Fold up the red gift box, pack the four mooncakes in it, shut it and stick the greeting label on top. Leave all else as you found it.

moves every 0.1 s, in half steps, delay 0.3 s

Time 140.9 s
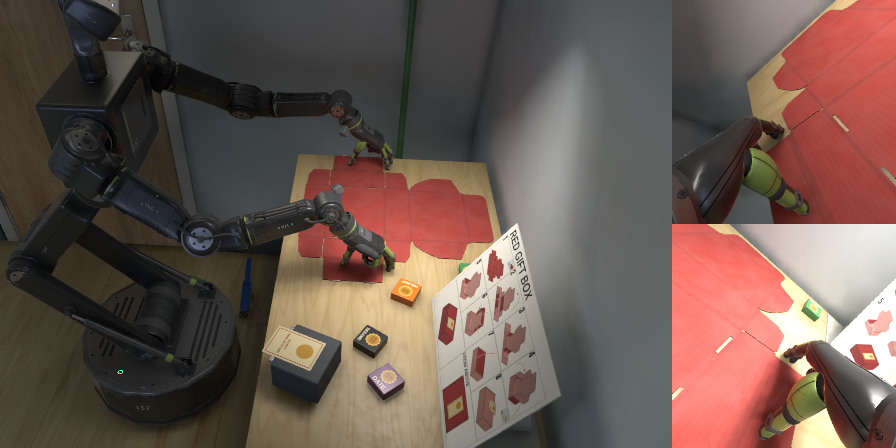C542 R526772512498600500600502494096t515488623i523606624m506604625r490540566l479539559e429733496 L532773624497600501400497506096t515512623i523394624m506395625r490460566l478461560e436731640

R470504496 L471504500
R453502491m501501500 L452502495
R437498487m500496501 L435500488m500504501
R427498479m500494501 L426498483m500505501
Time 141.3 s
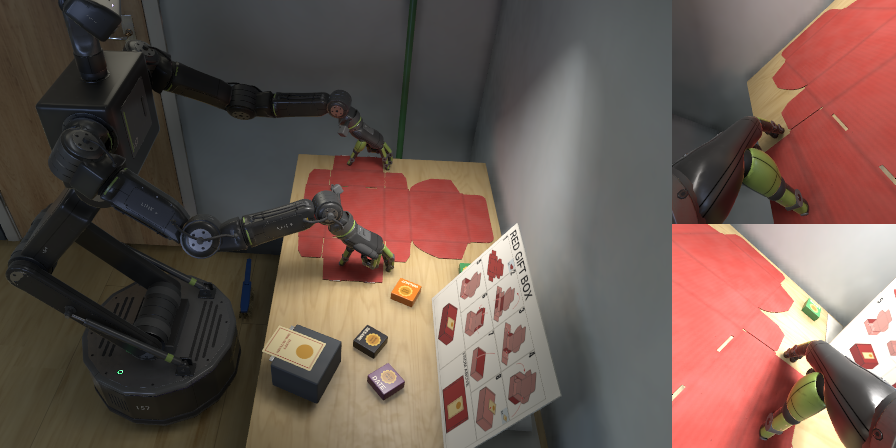C542 R524772513498600500600502494096t515488623i523606624m506608626r490540566l479539559e428735496 L531773624497600501400497506096t515512623i523394624m506392625r490460566l478461560e435732640

R425498477m500494501 L424500481i501501500m500506501
R425498477m499494500 L424500481i501501501m500505501
R425500477 L424500481
R427500479m499496500 L424502481
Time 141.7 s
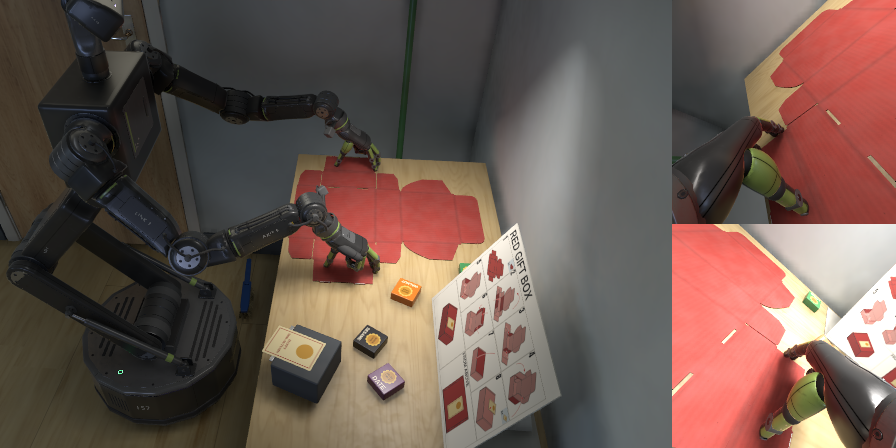C542 R513772510497600501600503494096t515488623i523606624m507611625r490540566l479539559e419742488 L520773622496600501400496506096t515512623i523393624m507391625r490460566l478461560e427740647

R430500482 L428502484
R436500484499502502500e458510465 L435502488
R447500489 L444500491m499503501e472510519
R462498496 L459498497499500504500
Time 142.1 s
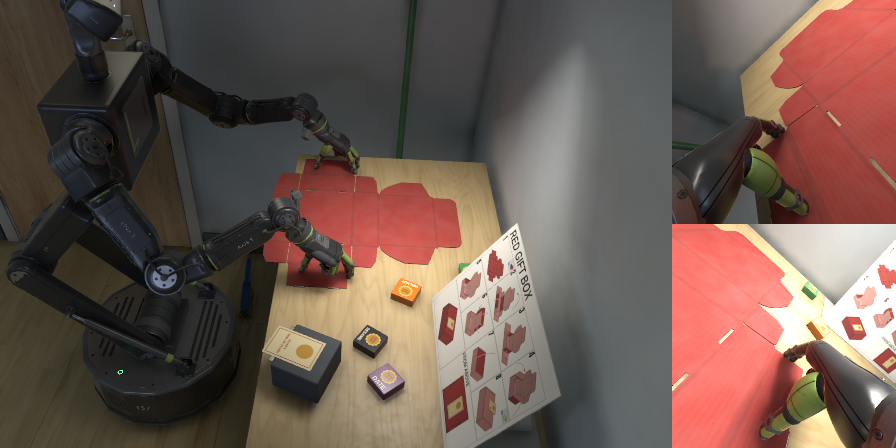C542 R497772506496600501600504495096t515488623i523606624m507606625r490540566l479539559e407748479 L504773617496600501400496506096t515512623i524394624m507393625r490460566l478461560e417747652

R479490500 L477492500i499500500
R498474499501498502500 L494476498499502502500
R518462497502494499500m500501500 L502464486500504500500m500501500
R530468490502484492500m500502500 L491470464500510500500m500498499
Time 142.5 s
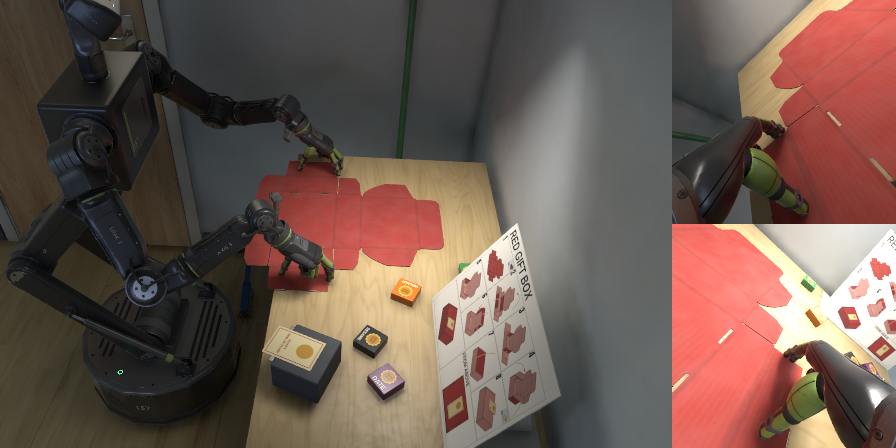C542 R485772504496600500600504494096t515488623i523606624m506605625r490540566l479539559e399750473 L492773615496600501400496506096t515512623i524394624m506395626r490460566l478461560e410750656

R535478485503474488500 L478482444499518498500
R538486484504468487500 L465492432499522498500
R538492482504466485500 L458498426499522498500
R539494480507466483500 L458500426499524498500
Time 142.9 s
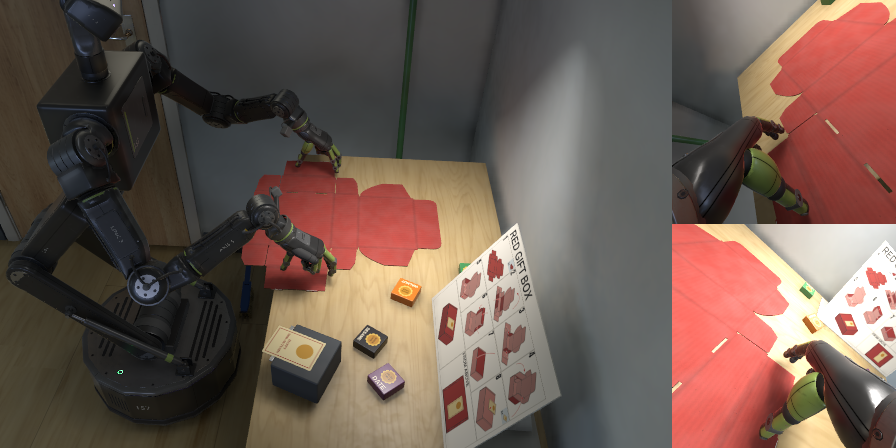C542 R489767503498600501600502500096t515488623i523606624m506605625r490540566l479539559e402748472 L492768612495600501401495510096t515512623i523394624m506396626r490460566l478461560e413749655

R540494482507466483500 L461500425499524498500
R540494482504466485500 L459500424499524498500
R540494482505466483500 L458500426499524498500
R538496482505464483500 L458500428499524498500
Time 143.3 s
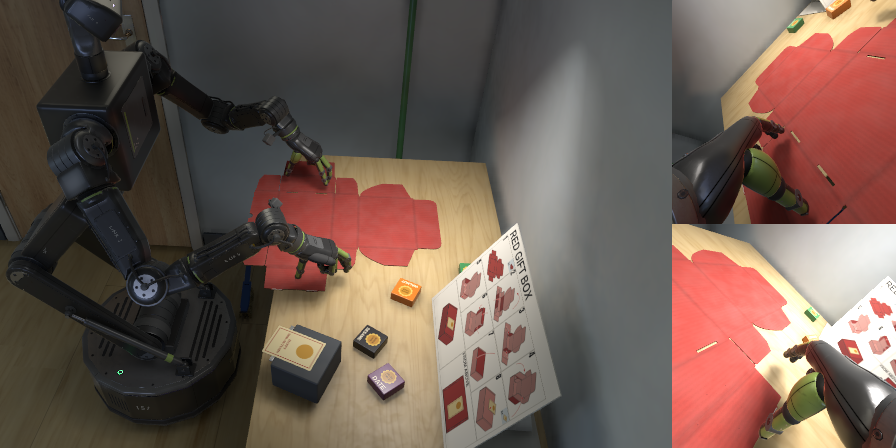C542 R498765499507600505596492525096t515488623i523606624m506606625r490540566l479539559e403744469 L484768596498600501404497527096t515512623i523394624m506394625r490460566l478461560e413752650

R536496483504466485500 L461500431499522498500
R529494487503474488500 L470498446499518498500
R518496495502482492500 L479498465499512498500
R509496498502492494500 L488498484
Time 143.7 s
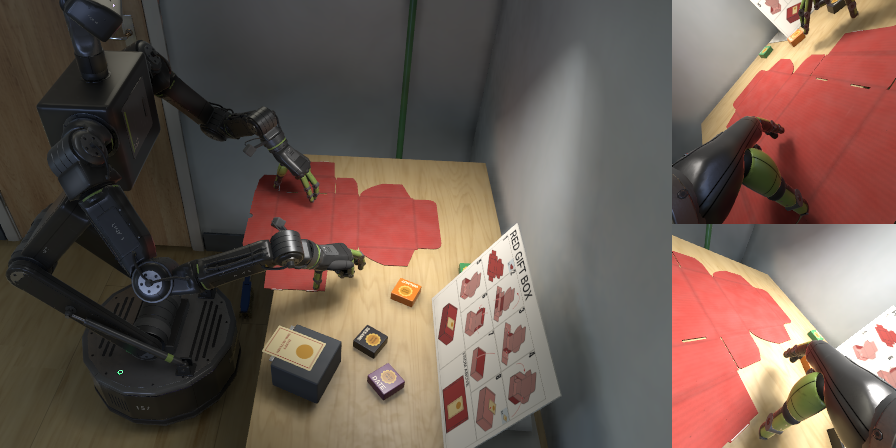C542 R508764495516598512585480549096t515488623i523606624m506606625r490540566l479539559e408740469 L475768579500600501410499544096t515512623i523394624m506394625r490460566l478461560e413754644

hold
hold
L499498502
hold
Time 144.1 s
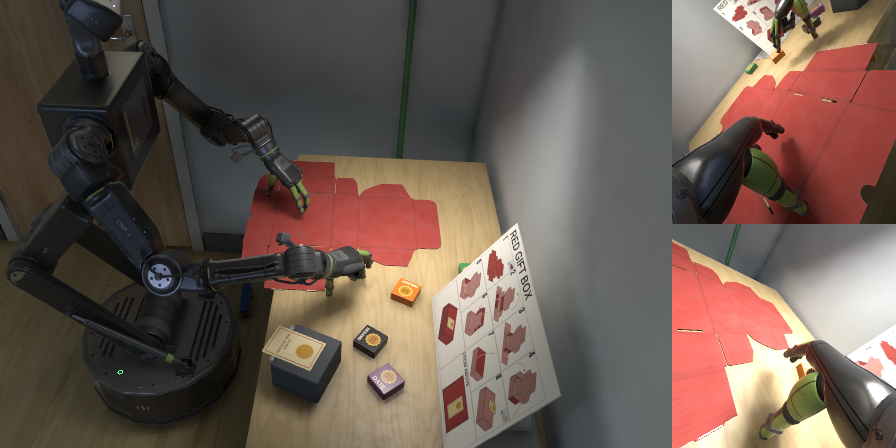C542 R513763493521596517575473560096t515488623i523606624m506606625r490540566l479539559e413737471 L471768570501600500415501553096t515512623i523394624m506394625r490460566l478461560e413755640

hold
R497498503
L497496503
R499496504
R499496502
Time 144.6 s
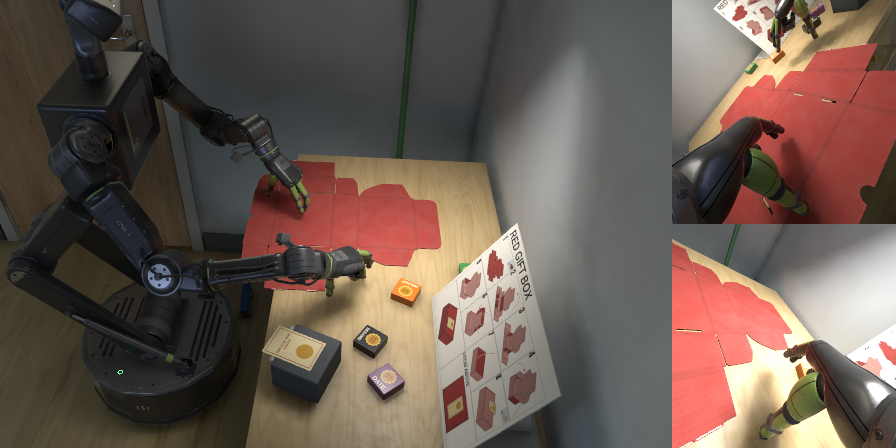C542 R513763493521596517576473560096t515488623i523606624m506606625r490540566l479539559e413737471 L471768570501600500415501553096t515512623i523394624m506394625r490460566l478461560e413755640

L499498502
Rt501502501i498503499m498505500r500496499l501497499
Rt499510501i499509496m498514496r500499495l501499496
Rt498520503i500507497m498514496r500499494l500499495
Rt497532503i501506497m499514495r500500494
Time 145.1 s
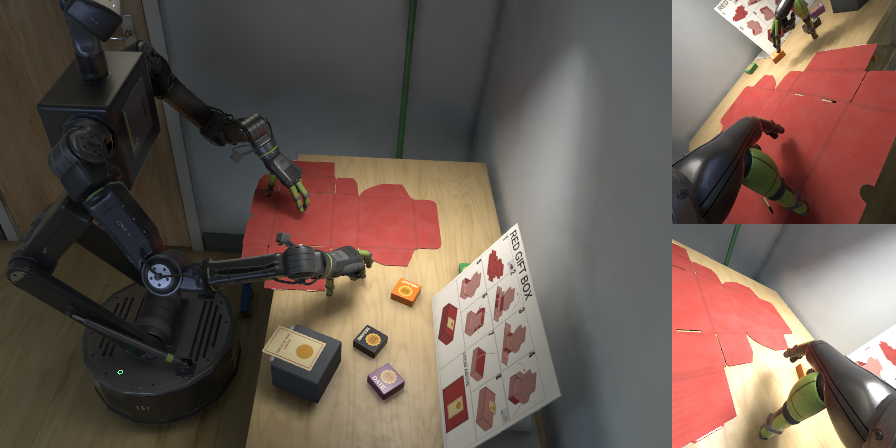C542 R513764493521596517576473560096t515488623i523606624m506606625r490540566l479539559e413737471 L471768570501600500415501553096t515512623i523394624m506394625r490460566l478461560e413755640

Rt499532500i501506497m500512495l500500499
Rt502534495m500510495
Rt505533491i501506497m500508496
Rt506531487i501506497m500505498
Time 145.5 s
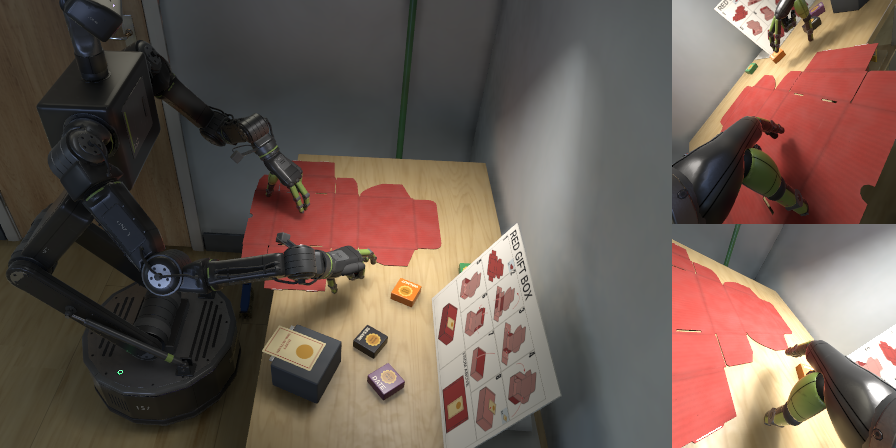C542 R513763493521596517576473560094t513507626i523612622m504621621r490538560l479538555e413737471 L471768570501600500415501553096t515512623i523394624m506394625r490460566l478461560e413755640

Rt506528484m500503499
Rt506525482i500505497m500503500
Rt505520483i500505496m500503499
Rt504516485i500505497m500504499
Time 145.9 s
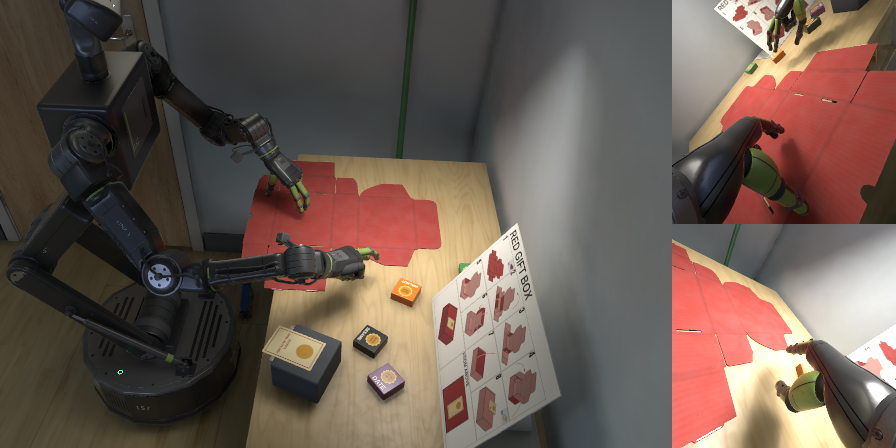C542 R513763493521596517576473560057t518554616i524618619m504634616r490538559l479538554e413737471 L471768570501600500415501553096t515512623i523394624m506394625r490460566l478461560e413755640

Rt503511488i501505497m500503498
Rt502507492i501505497
R499500504t501503494i501505496m500501499 L499506502
R501504504i500505497 L501516504
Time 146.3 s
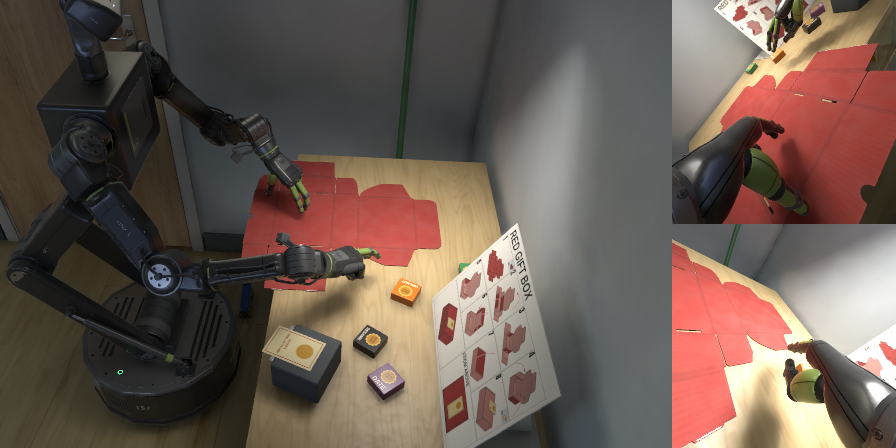C542 R513763493521596517576473560037t524577598i524621617m504637615r490538559l479538554e413737471 L471768570501600500415501553096t515512623i523394624m506394625r490460566l478461560e413755640

R501508504i500505496 L500524506
R502510507498498499500i500505496 L500526506499498496500
R502512507i501506494 L498522506498498485500
R502510507500498500500 L495512505496498476500
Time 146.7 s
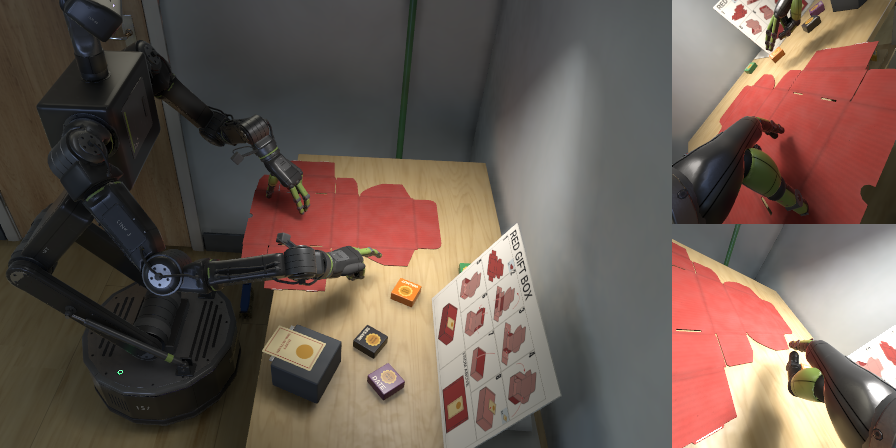C542 R513765493521596517576473560035t526584588i524628612m504639614r490538559l479538554e413738472 L471771571501600500415501553096t515512623i523394624m506394625r490460566l478461560e412756641

R501508504 L493506504498500468500
R501506504 L491504502498500464500m501500500
R503504505i500500501 L491504502496500462500
R502500507 L493504502496500462500
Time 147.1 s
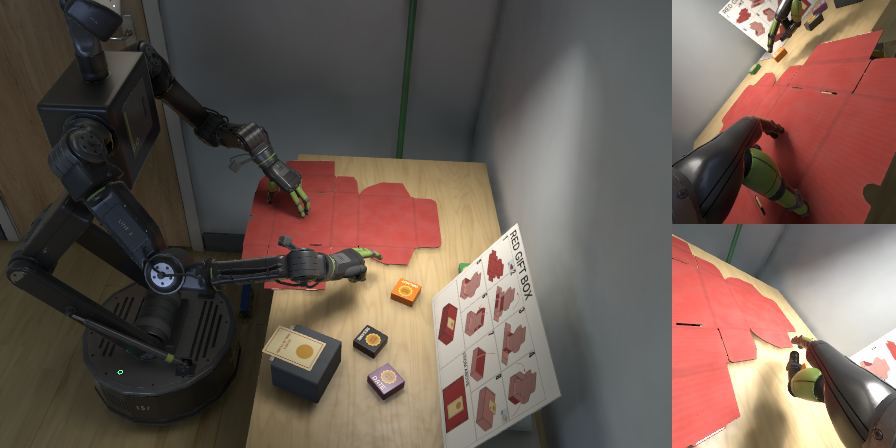C542 R514767494520596517575474561038t526584588i525634607m504639614r490538559l479538554e414738473 L471774571511599499415510551096t515513623i523394624m506394625r490460566l478461560e407758643

R503498511501498498500i500500501 L493504502496500462500
R505500518504496495500 L493504502498500462500t499497501
R512500530506494493500i500500499 L493504502497500466500
R517502542505492495500i500502498 L495502503497500472500t499496501e459508505
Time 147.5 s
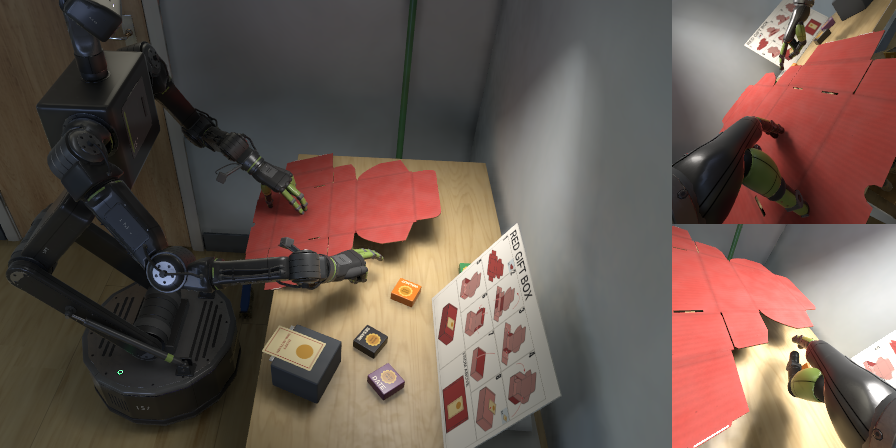C542 R515768495520596517575473561038t526584588i525635606m504639614r490538559l479538554e414738474 L471775571538593497421533551096t516514622i523394624m507394625r490460566l478461560e396762647

R525500559505490495500 L497500503499500481500
R529498573506488493500i500504496 Lt499496501
R530498577504486493500
R528498572504486495500 L502498501499500502500t499496501
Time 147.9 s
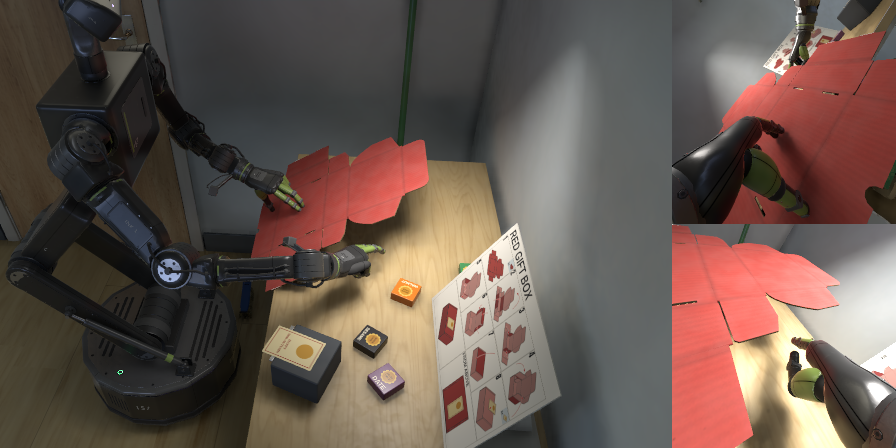C542 R518769501523595521571469563038t526584588i525633608m504639614r490538559l479538554e417738478 L470775571559581496431552551096t515514623i523394624m507394625r490460566l478461560e385764649

R520498555503490497500 L504498501500500515500
R511498534503494497500 L506498502501500527500m499500500
R502498515 L508498500502500536500
R495498505501498498500 L508498500505500543500
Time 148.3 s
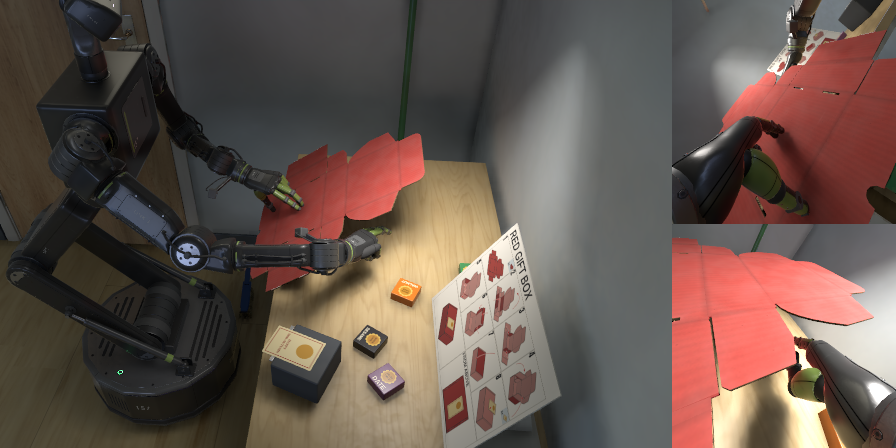C542 R525769518524593528562463569038t526584588i525635607m504639614r490538559l479538554e427733490 L470775572559580496432553551096t515513623i523394624m507393625r490460566l478461560e386764649

R491498502501498498500 L508502500504500547500m500501501
R487496503503496497500 L508506500505502547500t500500501
R483492501503494497500 L506512502505502547500t500502499
R480488498501492498500t500500501 L504518501504500545500
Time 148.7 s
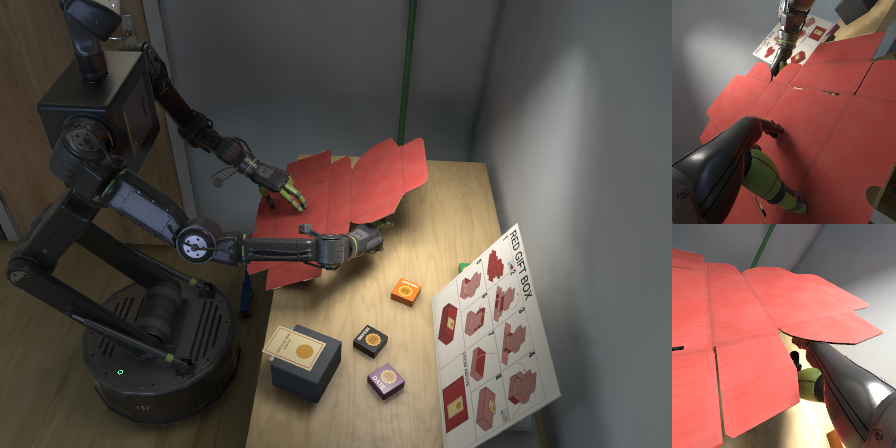C542 R526769521525592529560462570038t526584588i525635607m504639614r490538559l479538554e427733491 L471774572540592497422536551096t515510623i523394624m506393624r490460566l478461560e395762648

R470480496498484499500 L502518501505500535500m501501502
R460472495495476503500 L498516501504500522500t501500500
R458470494493470504500i502504496 Lm501501502
R460472493490466506500 L493516502502502509500
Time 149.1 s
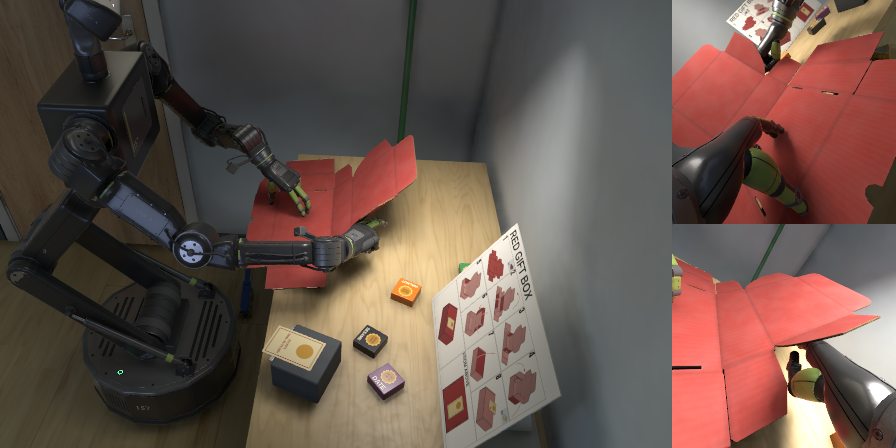C542 R522768521524592532555460573038t526584588i524634607m504639614r490538559l479538554e424736489 L472774571509600498415508551096t514512622i523394624m505393624r490460566l478461560e408757642

R464480494486466504500i503504496
R468484495484466506500i503504495 Lt502501500m502502501
R470488496479468507500
R471490498476472506500i503504495
